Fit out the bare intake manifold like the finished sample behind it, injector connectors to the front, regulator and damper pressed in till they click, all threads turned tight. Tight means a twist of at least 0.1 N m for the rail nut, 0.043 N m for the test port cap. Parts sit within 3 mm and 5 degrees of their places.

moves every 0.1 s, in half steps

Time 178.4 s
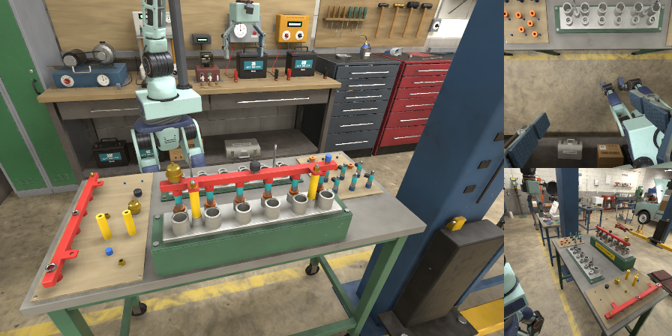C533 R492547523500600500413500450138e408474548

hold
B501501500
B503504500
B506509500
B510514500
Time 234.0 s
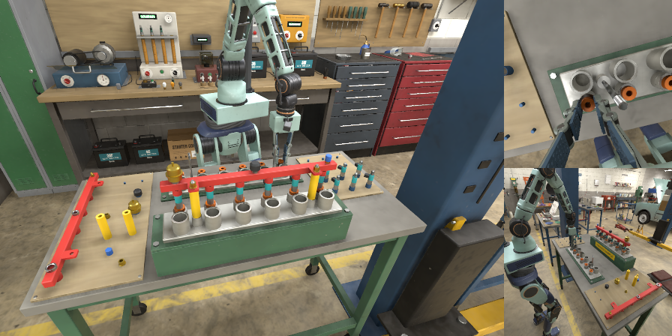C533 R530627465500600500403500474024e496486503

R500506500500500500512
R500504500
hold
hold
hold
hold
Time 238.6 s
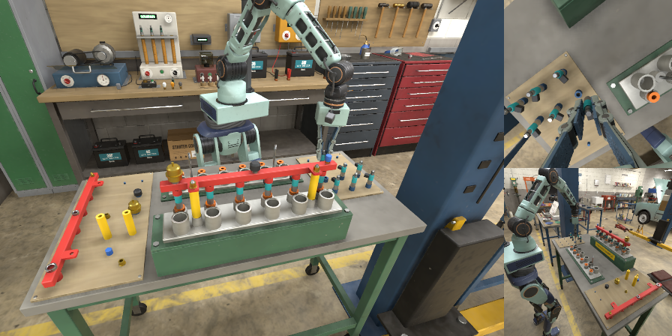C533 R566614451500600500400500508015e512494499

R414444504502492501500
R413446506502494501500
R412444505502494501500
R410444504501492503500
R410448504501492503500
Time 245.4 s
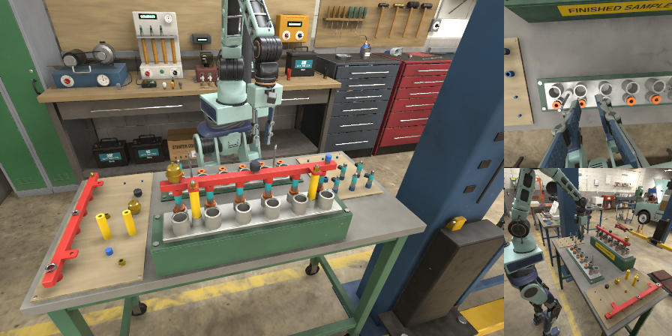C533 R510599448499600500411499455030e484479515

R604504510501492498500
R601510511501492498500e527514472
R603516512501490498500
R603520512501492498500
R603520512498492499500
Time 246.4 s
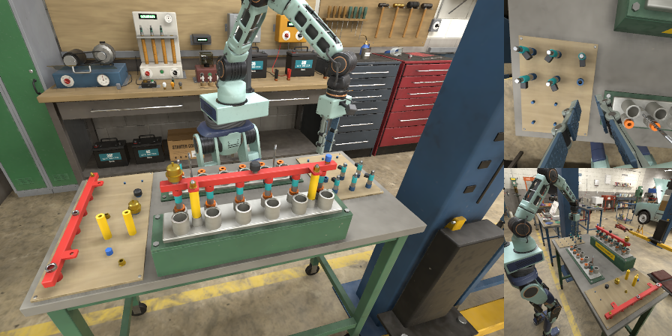C533 R566607453499600501419500441030e509492500

R599520512499492497500
R589520510499492497500
R572520508499494497500
R552522506499496497500
R527522502
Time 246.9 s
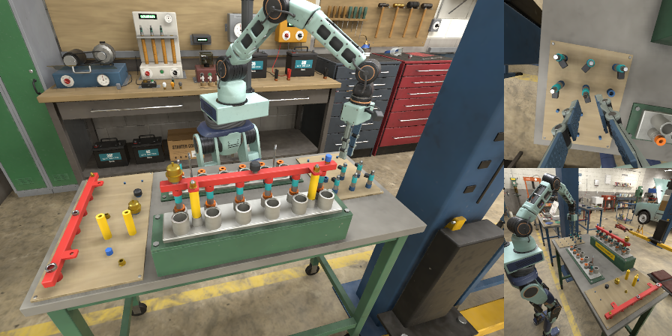C533 R589614455500600500423500436030e523503496

R511514500
hold
hold
R500500500
hold
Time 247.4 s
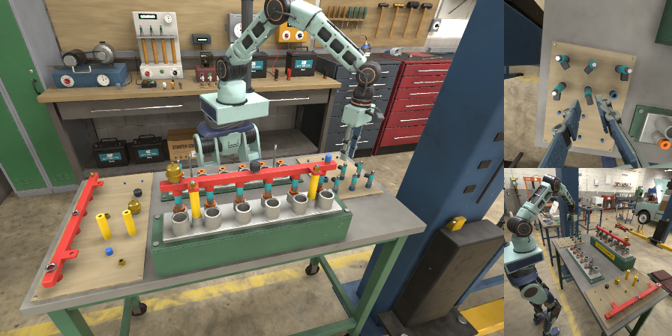C533 R590615455500600500423500436030e524504496

R501512498
R502534496500498500500
R502550496
R500556500500498500500
R498548499
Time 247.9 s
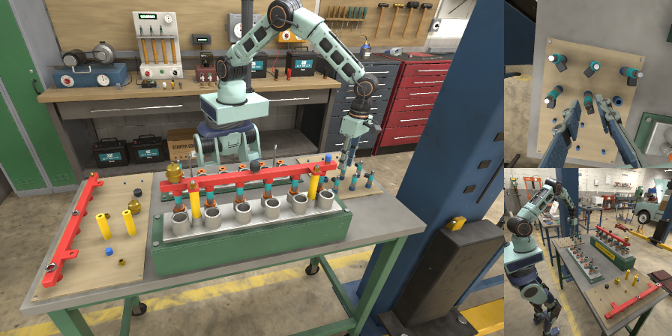C533 R590624455500600500424500435030e527509494

R498536499
R500520500
R501508503
hold
R500500500
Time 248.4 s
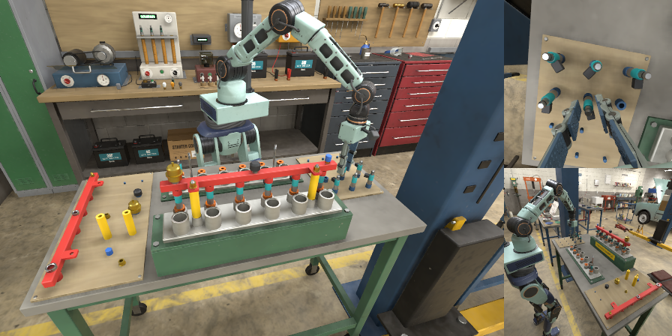C533 R590629455500600500424500435030e528511493

R501500498500500500469
hold
hold
hold
hold
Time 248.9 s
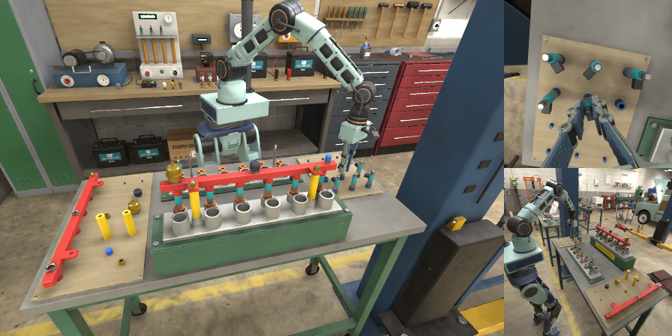C533 R590630455500600500424500435015e528511492

hold
hold
hold
R500480500
R500460500
R500452500
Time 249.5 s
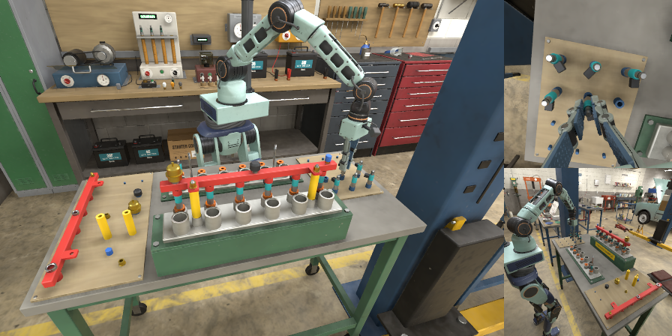C533 R590627455500600500424500435015e527509494

R494456500
R464466494502504501500e467472502
R430474486502508501500e449464498
R405482483500510500500
R401488483500510500500
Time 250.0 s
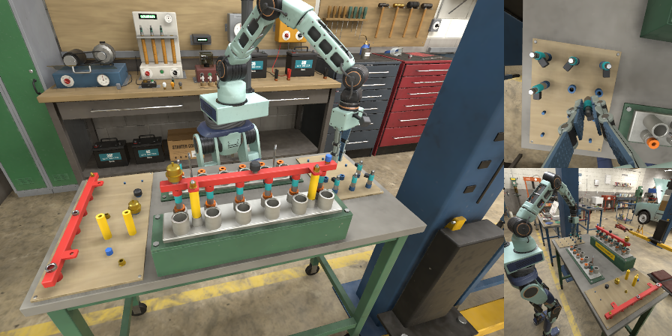C533 R580617453501600500422500438015e516500495

R399490482501510503500
R397488482501510503500
R397488482502510501500
R401490483502510501500
R400492480501510503500
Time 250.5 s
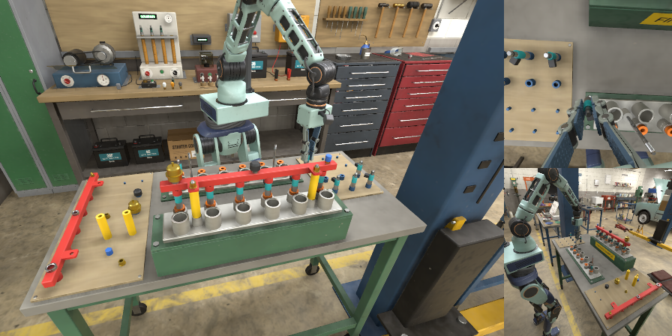C533 R549614448501600500416501447015e501491498

R397492482499510502500
R397494483500510500500
R398498486502510501500
R401500489502510501500
R398500495499508502500
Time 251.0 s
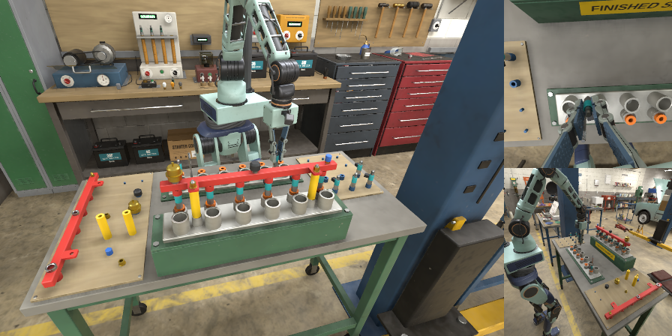C533 R521613444501600500411501455015e489485502

R396498501499508502500
R396498501500510500500
R399500499502510501500
R396500501501510503500
R397500503501510503500
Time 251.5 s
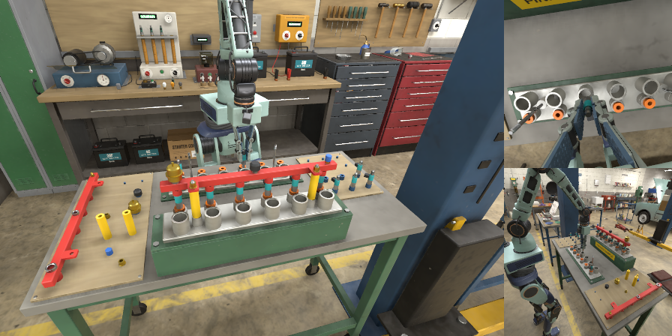C533 R492613445500600500407500463015e478482506

R400500502500510500500
R396500501500510500500
R397500499499510502500
R407500501499510502500e464502503
R424504501501508503500
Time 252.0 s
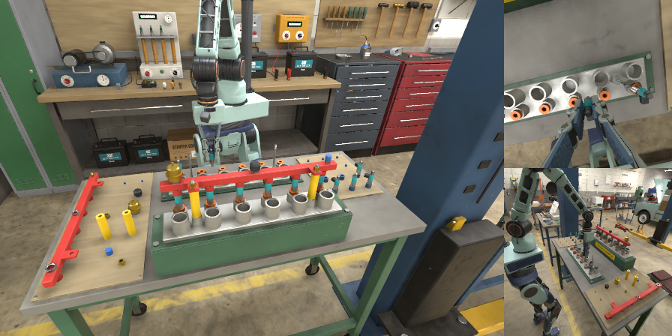C533 R464613445500600500404500472015e469482508

R450512501
R472518499
R487512499
R496504500
hold
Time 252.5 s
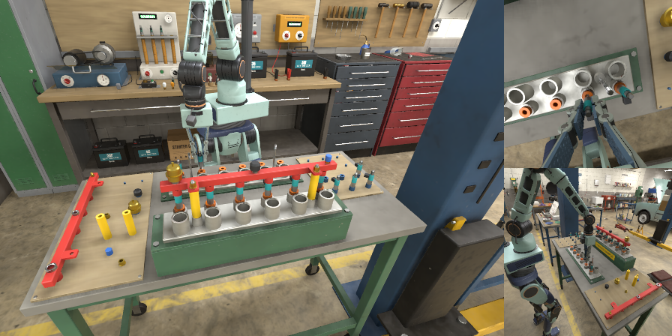C533 R456616445500600500404500474015e466484506

hold
hold
R500502500
R502506501498502499500
R502510501
R500510500
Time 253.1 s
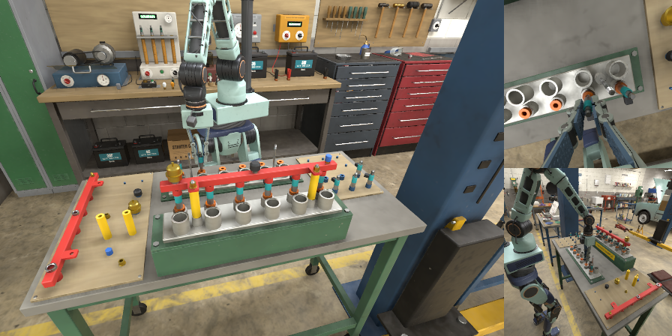C533 R457617445500600500403500474015e466484505

R500508500
R500508500
R499510502
R500510500
R500508500
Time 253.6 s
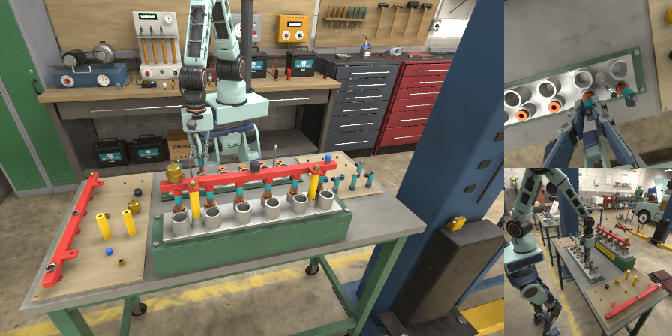C533 R457620445500600500403500474015e465485504

R500508500
R502510501
R500510500500500500512
hold
hold
